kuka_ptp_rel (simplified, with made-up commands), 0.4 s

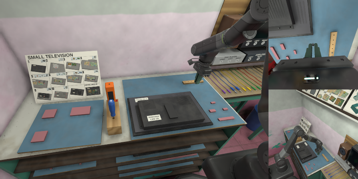R joints -1 47 80 0 53 -89, 601 -56 107, 0 0 -100, 100 0 0, 8. Torso joints 474. Base. Camera -12 459 637, 74 -12 -66, -16 -99 0

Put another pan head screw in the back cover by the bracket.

PTP_REL {A1 -6.05, A2 -5.94, A3 13.38, A4 0.03, A5 -7.42, A6 6.02}
GRIP(0.0)
